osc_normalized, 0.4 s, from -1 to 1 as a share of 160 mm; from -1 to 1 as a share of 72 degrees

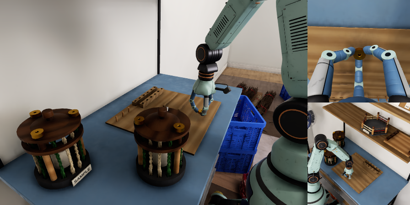R 275 -157 846, 0 0 -100, 47 88 0, 20, tips 0 -17 146, 17 9 146, -15 9 146. Base. Camera 103 558 1258, 44 -77 -47, -87 -50 0

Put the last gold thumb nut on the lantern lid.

[0.040, 0.304, 0.246, 0.004, 0.001, 0.317, 0.93, 0.000, 0.000, 0.000, 0.000, 0.000, 0.000, 0.000, 0.000, 0.000, 0.000, 0.000, 0.000]
